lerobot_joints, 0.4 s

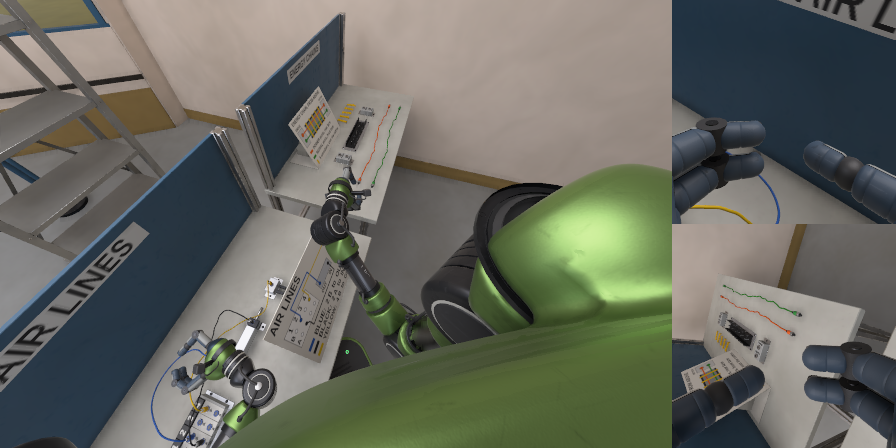R joints -15 -7 131 -68 -59 -153, 517 -307 400, 45 -68 -57, -69 14 -71, 24, tips 0 -21 129, 12 20 130, -12 20 131. L joints -52 -43 122 -93 -82 -154, 287 326 278, 37 92 -14, 92 -34 21, 24, tips 0 21 130, 12 -20 130, -12 -20 131. Torso joints 816. Base. Camera 95 -30 949, 49 -24 -84, -44 -90 0
{"right_j1.pos": -14.8, "right_j2.pos": -7.3, "right_j3.pos": 130.7, "right_j4.pos": -68.2, "right_j5.pos": -58.9, "right_j6.pos": -153.2, "right_grip.pos": 19, "right_thumb_x.pos": 0.0, "right_thumb_y.pos": -21.0, "right_thumb_z.pos": 129.1, "right_index_x.pos": 11.5, "right_index_y.pos": 19.9, "right_index_z.pos": 130.4, "right_middle_x.pos": -11.5, "right_middle_y.pos": 20.0, "right_middle_z.pos": 131.0, "left_j1.pos": -52.4, "left_j2.pos": -43.5, "left_j3.pos": 122.1, "left_j4.pos": -93.1, "left_j5.pos": -82.1, "left_j6.pos": -153.8, "left_grip.pos": 19, "left_thumb_x.pos": 0.0, "left_thumb_y.pos": 21.3, "left_thumb_z.pos": 129.6, "left_index_x.pos": 11.5, "left_index_y.pos": -20.2, "left_index_z.pos": 130.5, "left_middle_x.pos": -11.5, "left_middle_y.pos": -19.8, "left_middle_z.pos": 130.6, "t1.pos": 815.9, "forward.pos": 0.0, "left.pos": 0.0, "turn_left.pos": 0.0}

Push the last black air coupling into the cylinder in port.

{"right_j1.pos": -14.8, "right_j2.pos": -7.3, "right_j3.pos": 130.7, "right_j4.pos": -68.2, "right_j5.pos": -58.9, "right_j6.pos": -153.2, "right_grip.pos": 19, "right_thumb_x.pos": 0.0, "right_thumb_y.pos": -20.8, "right_thumb_z.pos": 129.0, "right_index_x.pos": 11.5, "right_index_y.pos": 20.0, "right_index_z.pos": 130.3, "right_middle_x.pos": -11.5, "right_middle_y.pos": 20.1, "right_middle_z.pos": 130.9, "left_j1.pos": -46.7, "left_j2.pos": -36.8, "left_j3.pos": 130.2, "left_j4.pos": -85.5, "left_j5.pos": -95.6, "left_j6.pos": -151.8, "left_grip.pos": 20, "left_thumb_x.pos": 0.0, "left_thumb_y.pos": 21.3, "left_thumb_z.pos": 129.6, "left_index_x.pos": 11.5, "left_index_y.pos": -20.2, "left_index_z.pos": 130.5, "left_middle_x.pos": -11.5, "left_middle_y.pos": -19.9, "left_middle_z.pos": 131.3, "t1.pos": 815.9, "forward.pos": 0.0, "left.pos": -0.1, "turn_left.pos": 0.0}
